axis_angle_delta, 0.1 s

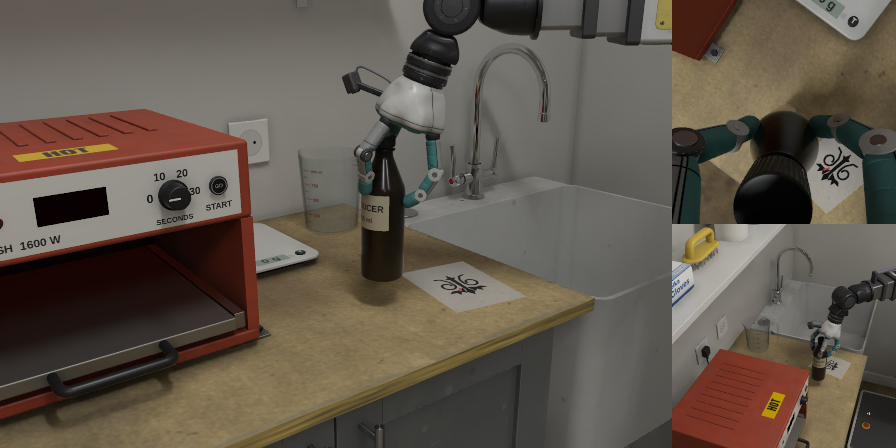R 443 430 169, 23 25 -94, 13 -97 -23, 51, tips 0 -31 146, 27 16 146, -33 19 146. Camera -254 979 401, 79 -53 -31, -56 -82 -2

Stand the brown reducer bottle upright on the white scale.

position: 2.0 0.9 0.0; rotation: -0.01 0.00 -1.00 1.0; gripper: 3.7; thumb: 0.0 2.5 -1.1; index: -3.0 -2.0 -1.8; middle: 3.3 -1.8 -1.6
